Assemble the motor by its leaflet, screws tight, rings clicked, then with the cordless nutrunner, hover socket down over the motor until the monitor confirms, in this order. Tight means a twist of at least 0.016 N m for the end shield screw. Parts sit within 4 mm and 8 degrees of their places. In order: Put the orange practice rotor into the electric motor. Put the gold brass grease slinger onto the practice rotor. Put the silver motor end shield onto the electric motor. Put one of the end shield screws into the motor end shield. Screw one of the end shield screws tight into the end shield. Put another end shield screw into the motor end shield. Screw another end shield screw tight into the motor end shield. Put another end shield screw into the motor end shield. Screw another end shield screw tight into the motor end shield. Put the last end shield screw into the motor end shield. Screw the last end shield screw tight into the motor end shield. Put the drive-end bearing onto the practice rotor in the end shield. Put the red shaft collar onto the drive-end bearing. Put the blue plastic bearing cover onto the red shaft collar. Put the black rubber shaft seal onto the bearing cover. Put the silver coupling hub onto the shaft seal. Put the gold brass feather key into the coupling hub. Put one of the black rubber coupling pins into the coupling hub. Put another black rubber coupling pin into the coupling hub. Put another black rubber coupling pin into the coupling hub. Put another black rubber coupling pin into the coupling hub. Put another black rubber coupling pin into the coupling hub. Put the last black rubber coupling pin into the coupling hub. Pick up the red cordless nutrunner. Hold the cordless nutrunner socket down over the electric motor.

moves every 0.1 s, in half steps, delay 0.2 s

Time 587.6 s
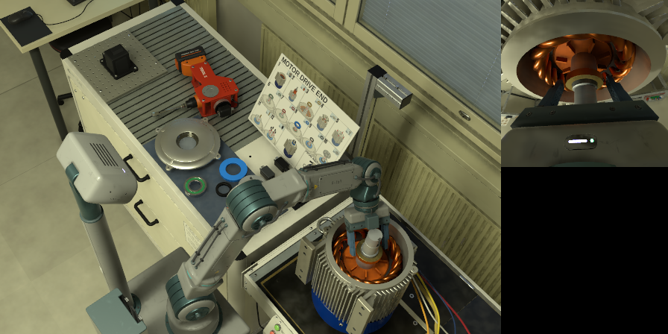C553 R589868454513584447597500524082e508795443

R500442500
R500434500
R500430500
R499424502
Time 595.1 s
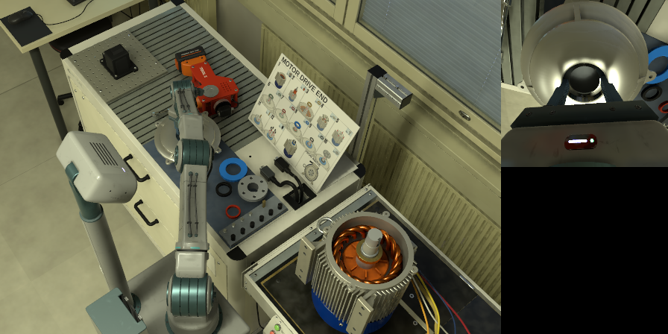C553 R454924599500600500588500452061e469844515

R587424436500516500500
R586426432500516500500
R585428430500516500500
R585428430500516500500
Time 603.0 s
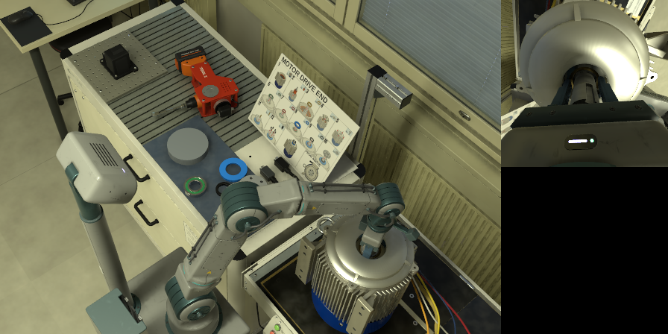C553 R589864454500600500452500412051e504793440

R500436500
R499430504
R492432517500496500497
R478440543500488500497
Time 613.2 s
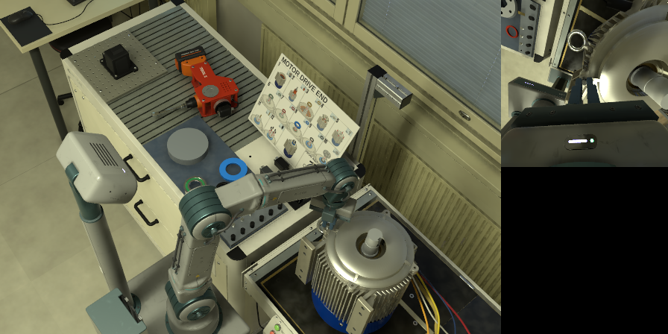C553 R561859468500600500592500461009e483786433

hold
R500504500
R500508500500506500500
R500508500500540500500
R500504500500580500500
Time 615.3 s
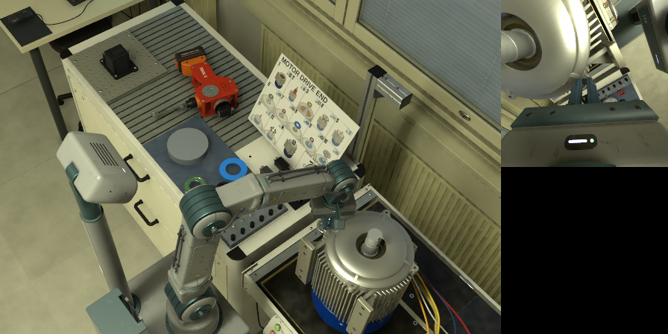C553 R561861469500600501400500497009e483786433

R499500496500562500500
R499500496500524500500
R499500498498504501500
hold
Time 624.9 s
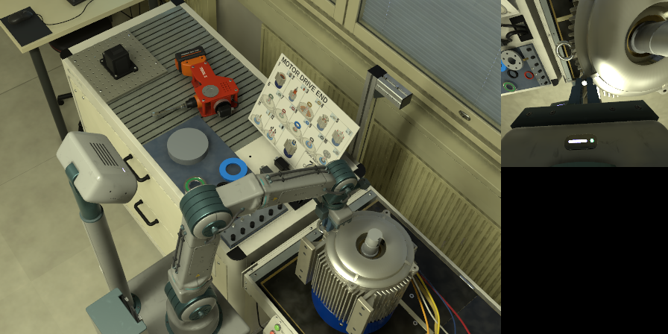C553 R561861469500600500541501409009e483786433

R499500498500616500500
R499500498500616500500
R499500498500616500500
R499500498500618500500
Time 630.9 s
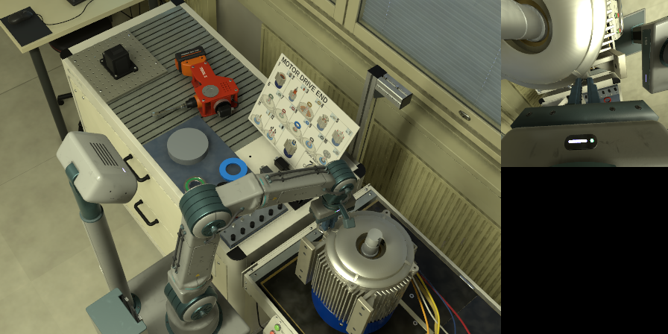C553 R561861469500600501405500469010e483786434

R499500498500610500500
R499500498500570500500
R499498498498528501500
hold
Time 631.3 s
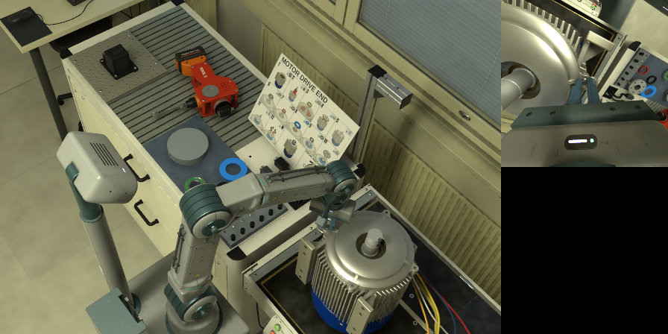C553 R561861469500600501412500548010e483786434

hold
R499498498500454500510
R499498498500406500506
R499500498500384500500
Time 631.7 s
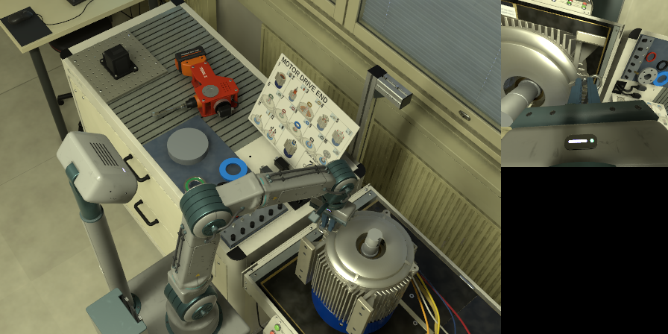C553 R561861469500600500419500558010e483787434

R500500500500384500500
R500500500500384500500
R500500500500382500500
R500500500498382501500
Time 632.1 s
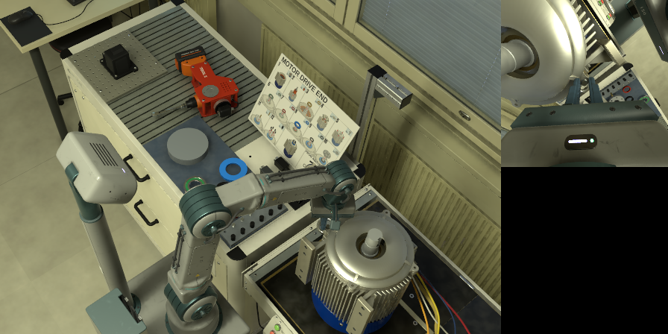C553 R561861468500600500401500489016e483786434

R500500500498384501500
R500500500500384500500
R500500500501384502500
R500500500501384502500
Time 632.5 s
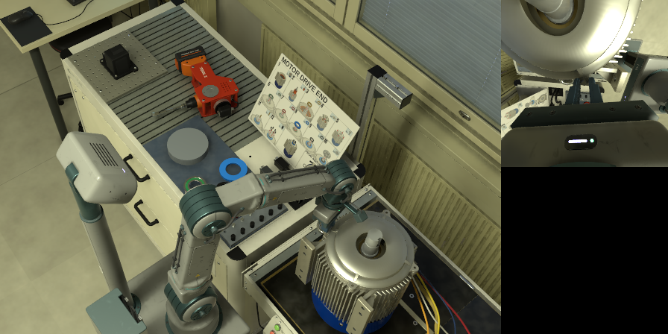C553 R561861468500600500442500419016e483786434

R500500500500384500500
R500500500500382500500
R500500500498382501500
R500500500498384501500
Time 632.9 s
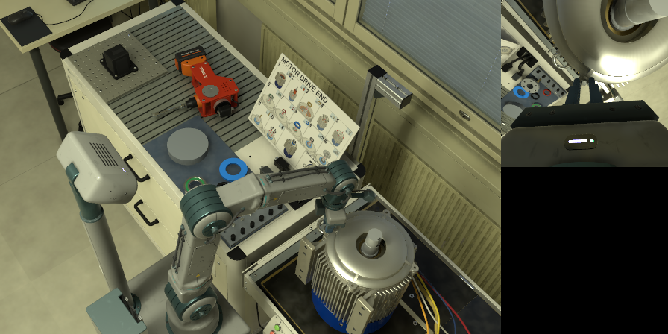C553 R561861468500600501521501402016e483786433

R500500500500384500500
R499500498500384500500
R500500500500384500500
R501500502500384500500
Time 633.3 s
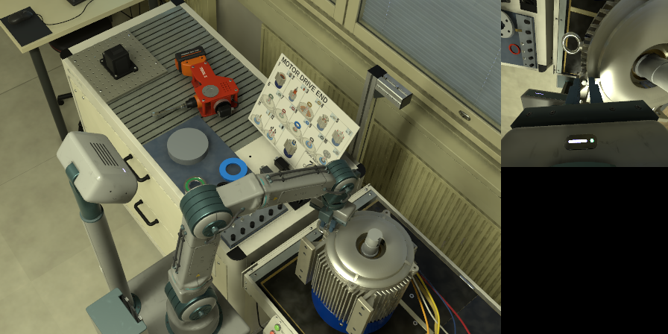C553 R561861468500600500587500450016e483786433

R500500500500382500500
R499500498500382500500
R500500500498384501500
R501500502498384501500
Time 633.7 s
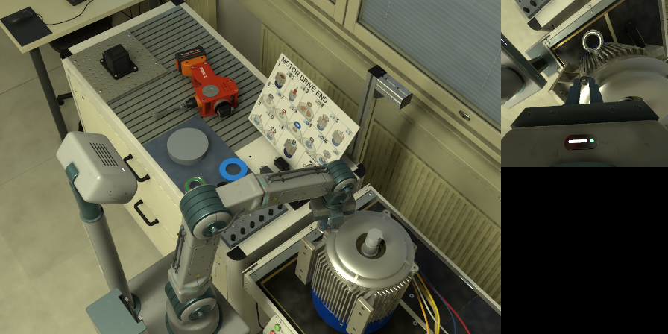C553 R561861468500600500595500531016e483786433

R500500500500398500484
R499500498500476500500
R499498498500562500500
R499498498500608500500
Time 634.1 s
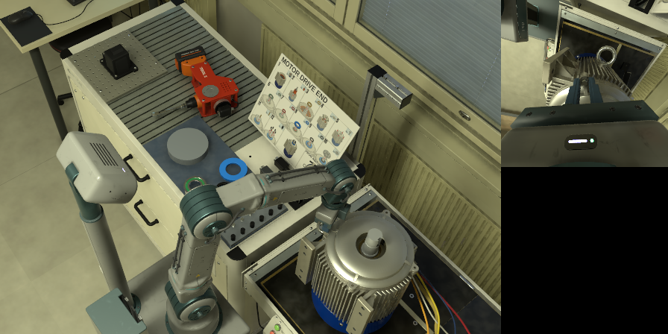C553 R561861469500600500543500590014e483786433

R499500498500618500500
R499500498500618500500
R499500498500618500500
R499500498500618500500
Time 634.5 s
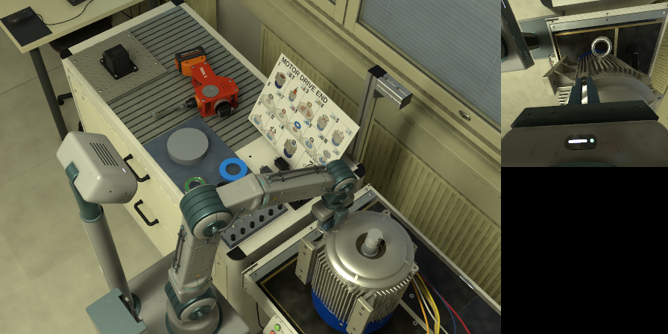C553 R561861469500600500586500551009e483786433

R499500498500616500500
R499500498500616500500
R499500498500616500500
R499500498500618500500
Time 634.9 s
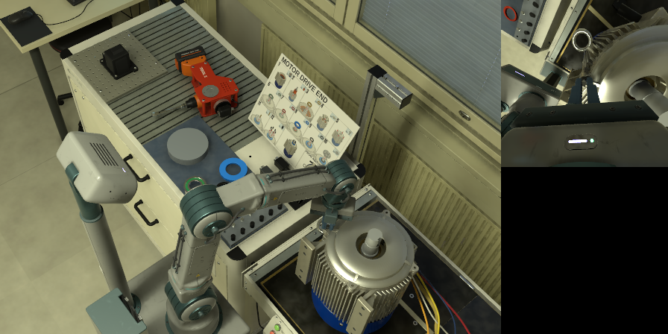C553 R561861469500600500595500470009e483786433

R499500498500618500500
R499500498500616500500
R499500498500616500500
R499500498499616498500
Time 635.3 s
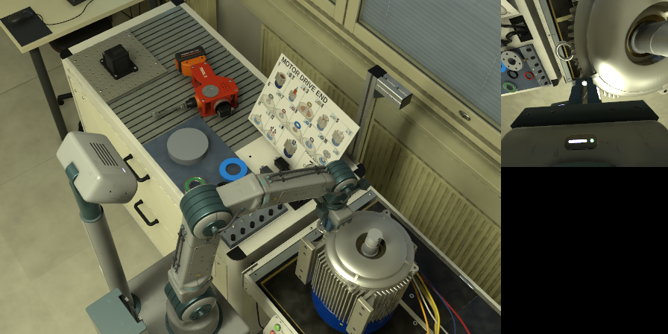C553 R561861469500600500541501409009e483786434

R499500498499618498500
R499500498500618500500
R499500498500616500500
R499500498500616500500
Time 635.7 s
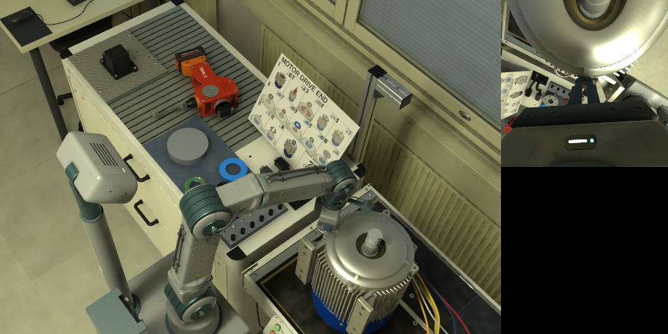C553 R561861469500600500460500408009e483786434

R499500498500618500500
R499500498500618500500
R499500498500616500500
R499500498499616498500
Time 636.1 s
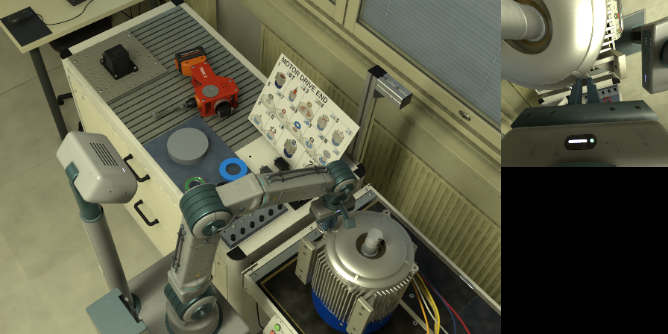C553 R561862469500600501405500469009e483786434

R499500498499610498500
R499500498500570500500
R499498498500528500500
hold
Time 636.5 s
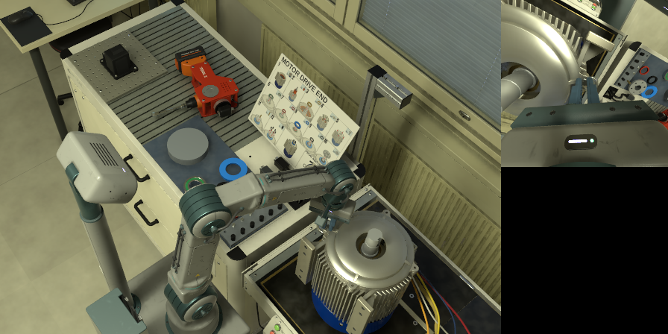C553 R561862469500600500412500548009e482786434

hold
R499498498498452501510
R499498498498406501507
R499498498500384500500
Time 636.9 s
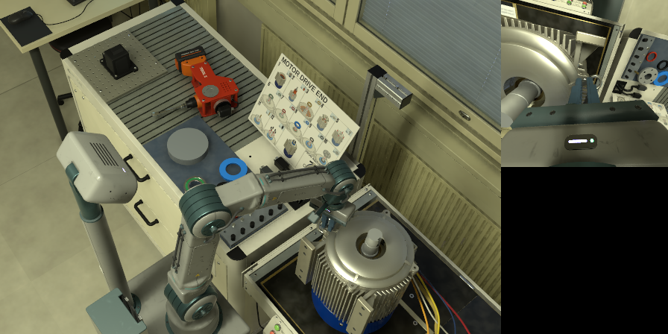C553 R561862469500600501419500559009e482786434

R499500498500382500500
R499500498500382500500
R501500502498384501500
R501500502498384501500
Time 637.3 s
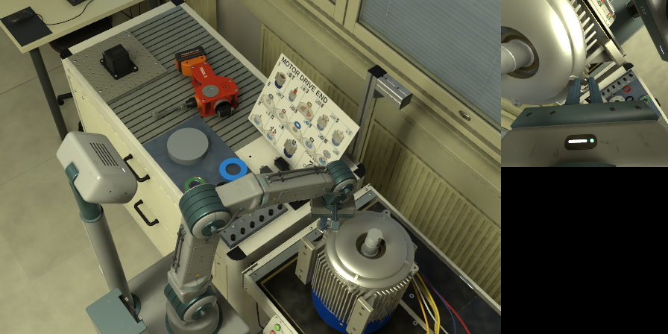C553 R561861468500600500401500489016e482786434

R500500500501384502500
R500500500501384502500
R500500500500382500500
R500500500500382500500
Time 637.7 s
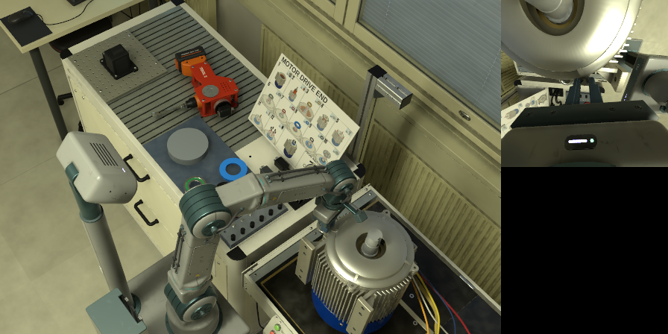C553 R561862468500600500442500419016e483786434

R500498500498384501500
R500500500498384501500
R500500500500384500500
R500500500501384502500
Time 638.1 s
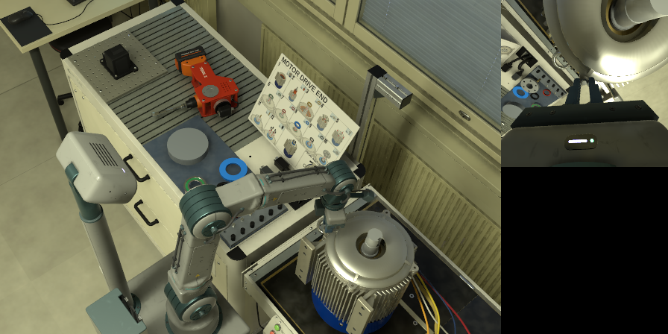C553 R561861468500600500521500402016e483786434

R499500498500384500500
R500500500500382500500
R500500500500382500500
R500500500498384501500
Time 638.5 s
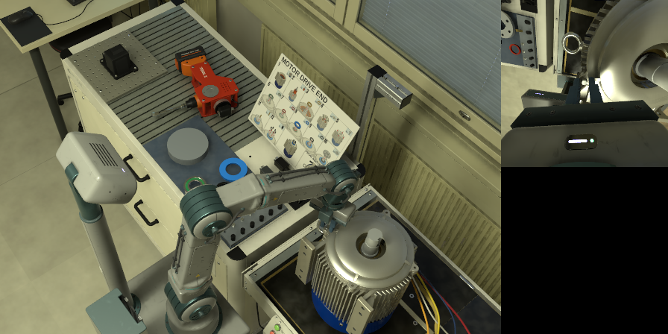C553 R561861468500600500587500450016e483786433

R500500500498384501500
R500500500500384500500
R500500500500384500500
R500500500500382500500
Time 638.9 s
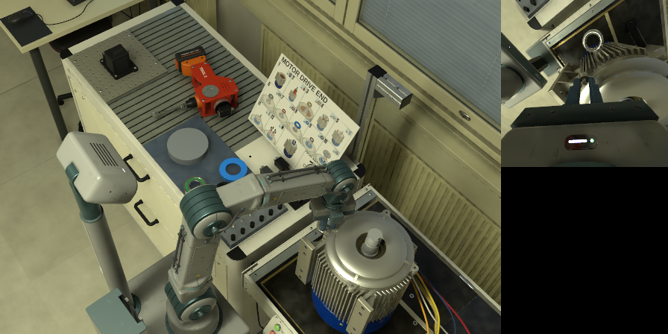C553 R561862469500600500595500531016e483786433

R500498500500398500484
R500500500500476500500
R499500498500562500500
R499500498500608500500
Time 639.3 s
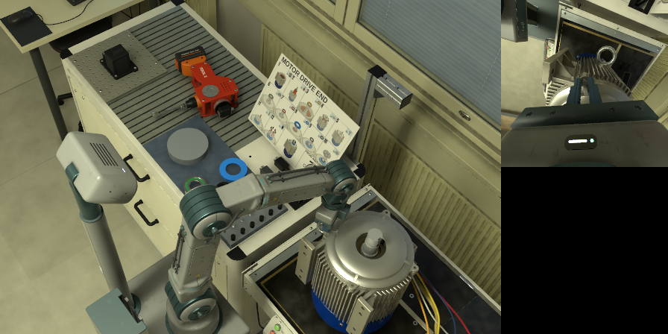C553 R561861469500600500543500590009e483786433

R499500498500618500500
R499500498500616500500
R499500498500616500500
R499500498500616500500
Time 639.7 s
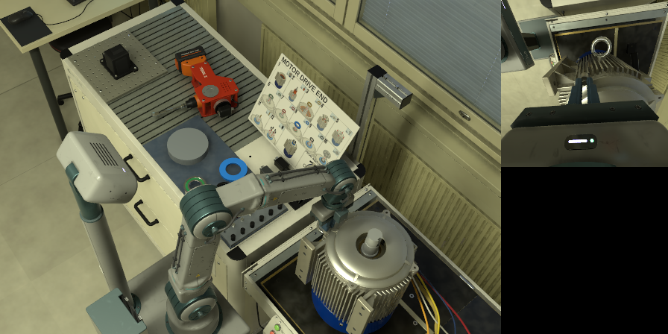C553 R561861469500600500587500550009e483786433

R499500498500618500500
R499500498500618500500
R499500498500616500500
R499500498500616500500
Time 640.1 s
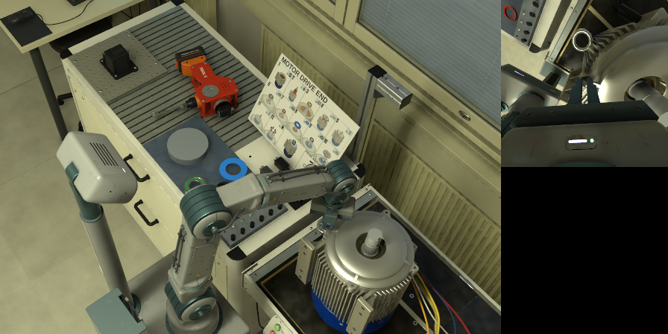C553 R561862469500600500595500470009e483786433

R499500498500618500500
R499500498500618500500
R499500498500616500500
R499500498500616500500
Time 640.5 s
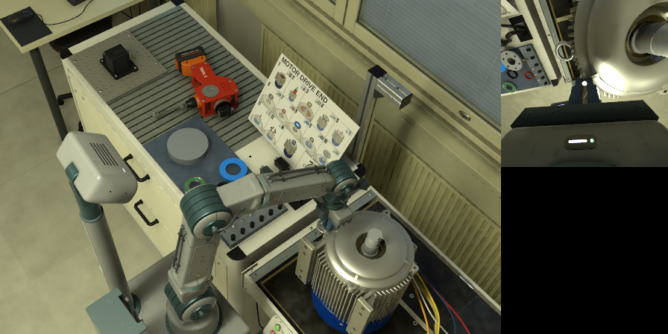C553 R561862469500600500541500409009e483786434

R499500498499616498500
R499500498499618498500
R499500498500618500500
R499500498500616500500
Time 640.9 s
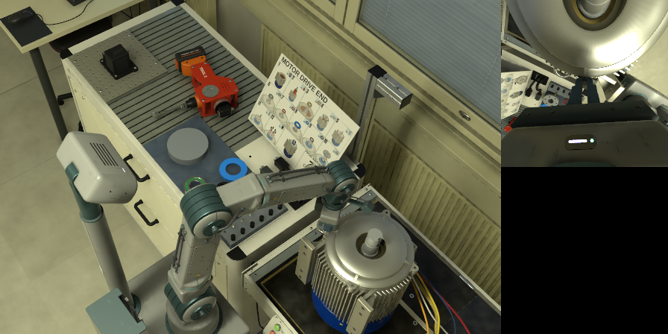C553 R561862469500600500460500408009e483786434

R499500498500616500500
R499500498499616498500
R499500498500618500500
R499500498500618500500
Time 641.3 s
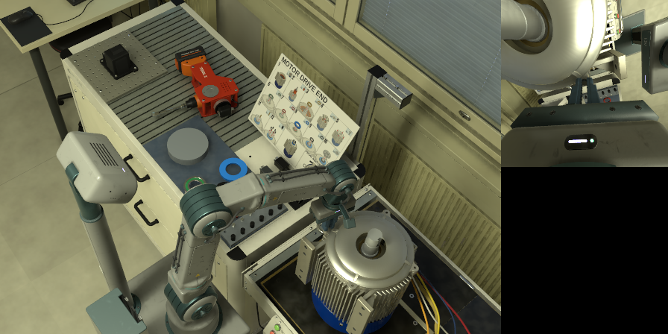C553 R561862469500600500405500468009e483786434

R499500498500610500500
R499500498499570498500
hold
hold
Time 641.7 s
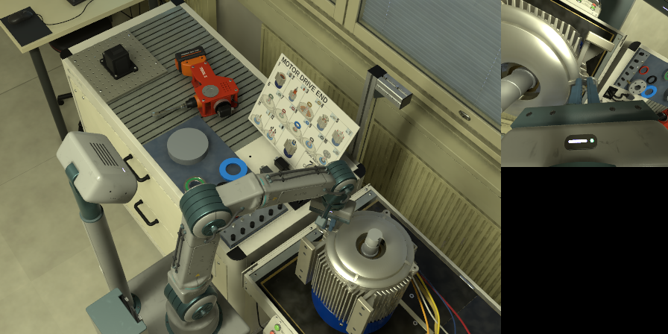C553 R561862469500600501412500548009e483786434

hold
R499500498498454501510
R499500498498408501507
R500500500500384500500
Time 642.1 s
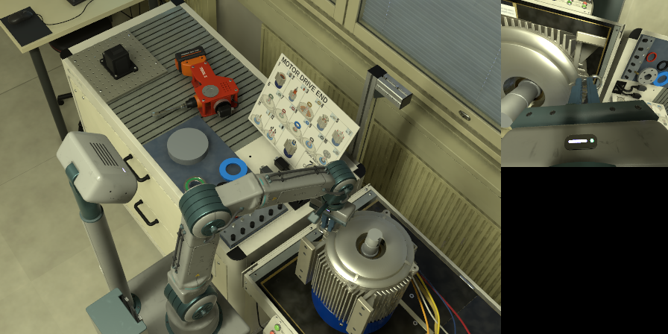C553 R561862469500600501419500558009e482786434

R501500502501382502500
R500498500501382502500
R500500500500384500500
R500500500500384500500
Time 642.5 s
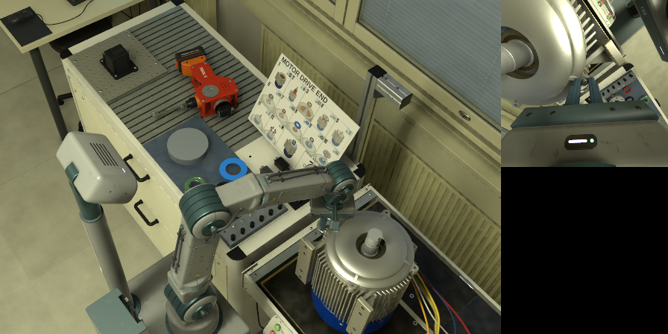C553 R561862468500600500401500489016e483786434

R500500500498384501500
R502500499498384501500
R500500500501382502500
R500500500501382502500
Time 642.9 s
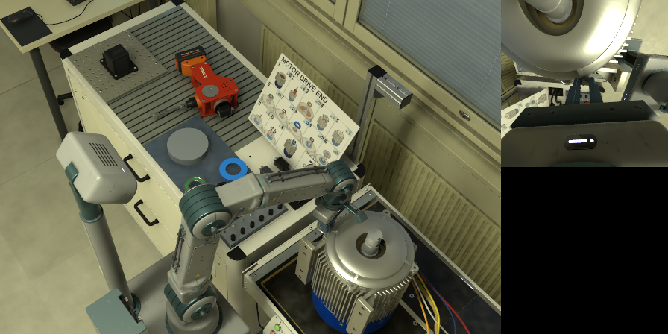C553 R561862468500600500442500419016e483786434

R500500500500384500500
R500500500500384500500
R500500500500384500500
R500500500500384500500
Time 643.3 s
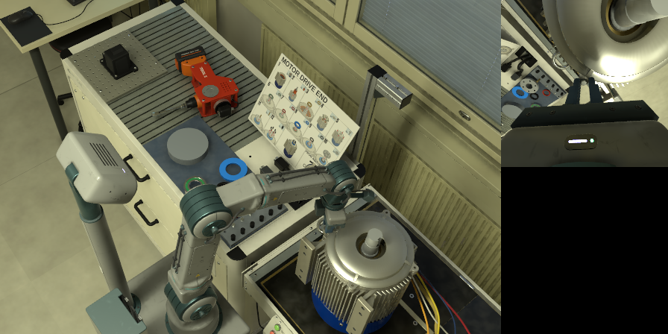C553 R561862468500600500521500402016e483786434

R500500500498384501500
R500498500498382501500
R500500500500382500500
R500500500501384502500
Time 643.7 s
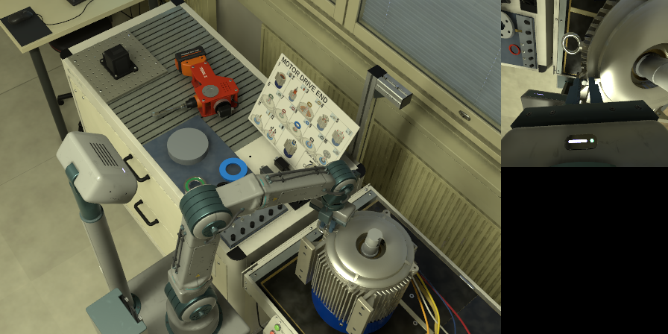C553 R561862468500600500587500450016e483786433

R500500500500384500500
R500500500500384500500
R500500500500384500500
R500500500500384500500
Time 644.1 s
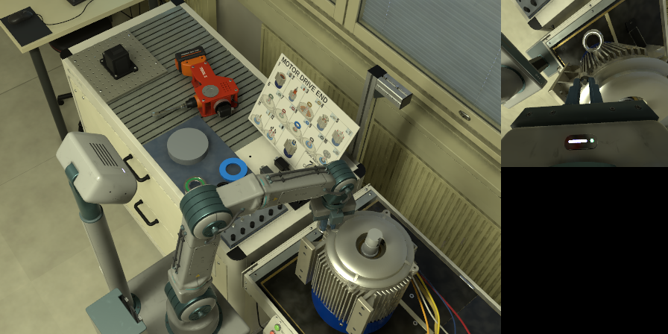C553 R561862469500600500595500531016e483786433

R500500500500398500484
R500500500500476500500
R499500498500560500500
R499500498500606500500
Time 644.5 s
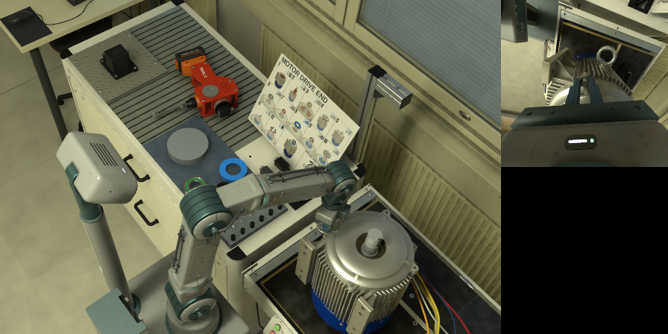C553 R561862469500600500544500590011e483786433

R499500498500616500500
R499500498500618500500
R499500498500618500500
R499500498500618500500
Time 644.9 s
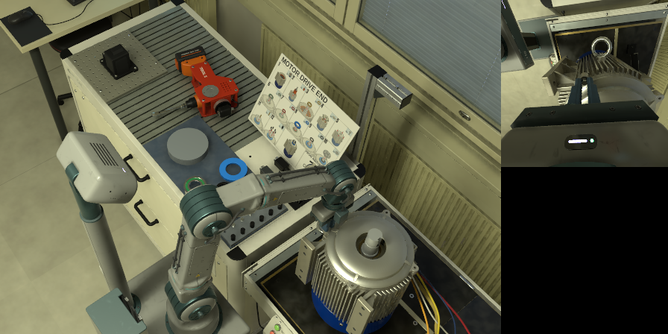C553 R561862469500600500586500551010e483786433

R499500498500618500500
R499500498500616500500
R499500498500616500500
R499500498500616500500
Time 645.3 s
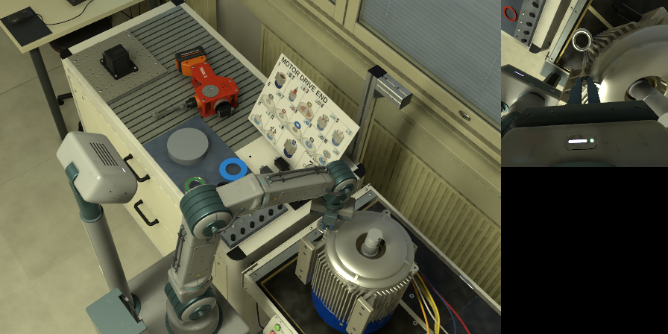C553 R561862469500600500595500469010e483786433

R499500498500618500500
R499500498498618501500
R499500498498616501500
R499500498499616498500
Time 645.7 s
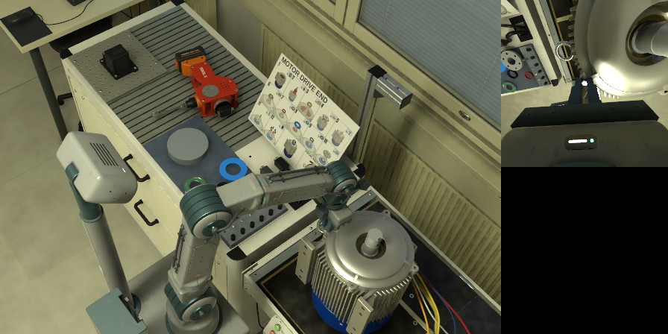C553 R561862469500600501541501409010e483786434

R499500498499616498500
R499500498500618500500
R499500498500618500500
R499500498500616500500
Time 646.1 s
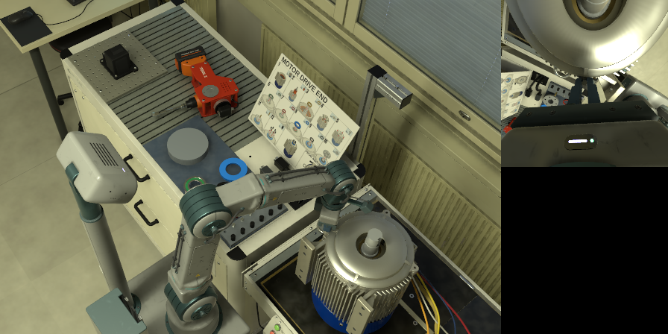C553 R561862469500600500460500408010e483786434

R499500498500616500500
R499498498500616500500
R499498498499616498500
R499498498499618498500
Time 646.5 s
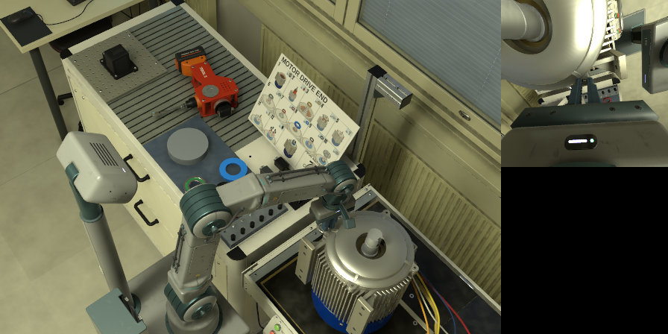C553 R561862469500600501405500468010e483786434

R499498498500610500500
R499498498500570500500
R499498498500528500500
hold
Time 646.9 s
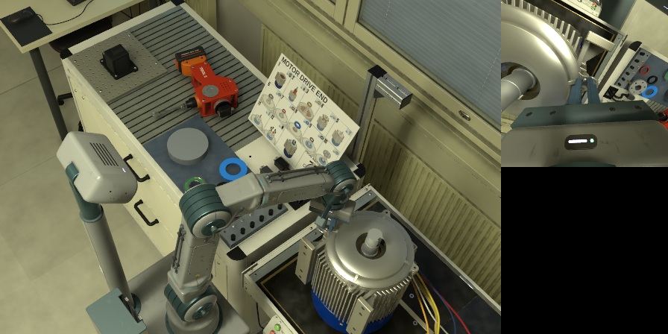C553 R561862469500600501412500548010e483786434

hold
R499498498498452501510
R499498498498406501506
R502500499500384500500
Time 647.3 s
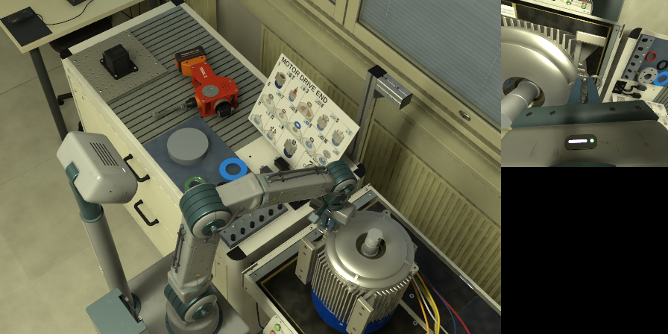C553 R561862469500600501419500558010e483786434

R502502501500384500500
R500500500500384500500
R498500501501382502500
R500500500501382502500
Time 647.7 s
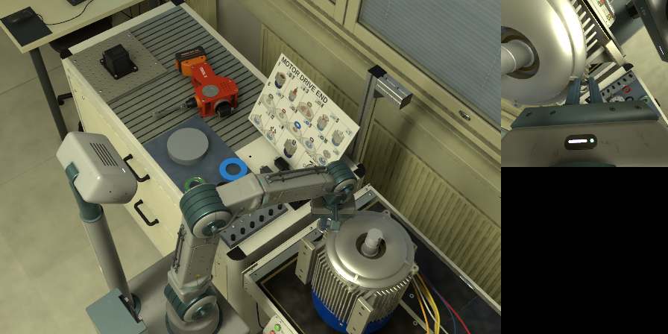C553 R561862468500600500401500489016e483786434

R500500500500384500500
R500500500500384500500
R500500500498384501500
R500500500498384501500
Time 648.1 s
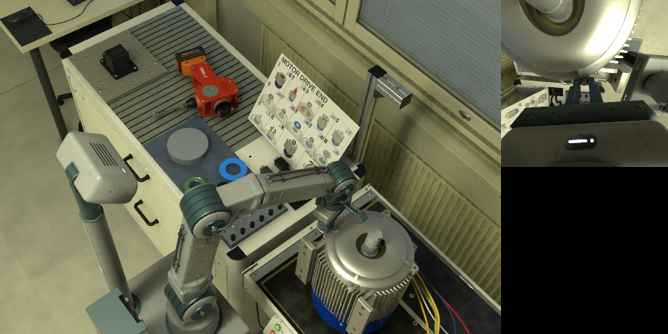C553 R561862468500600500442500419016e483786434

R500500500500384500500
R500500500501382502500
R500500500501382502500
R500500500500384500500
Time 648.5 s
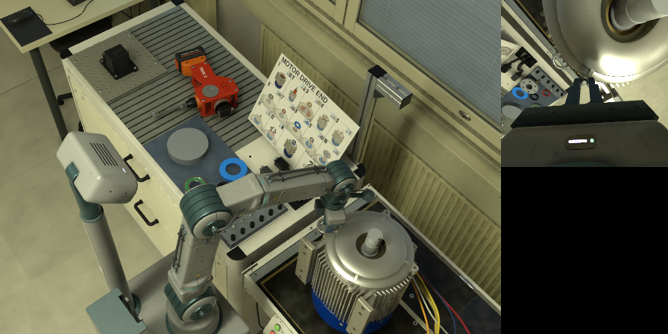C553 R561862468500600500521500402016e483786434

R500500500500384500500
R500500500500384500500
R502500499498384501500
R500500500500384500500
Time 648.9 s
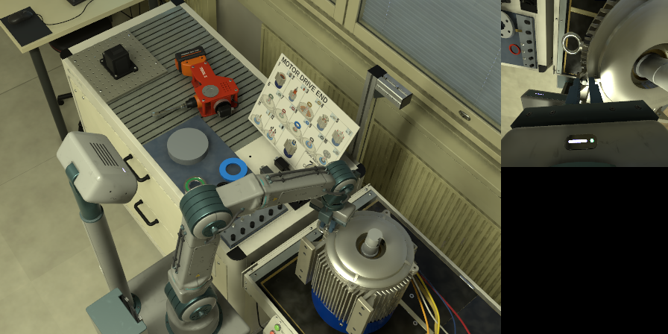C553 R561862468500600500587500450016e483786433

R500500500500382500500
R500500500500382500500
R500500500500384500500
R500500500500384500500
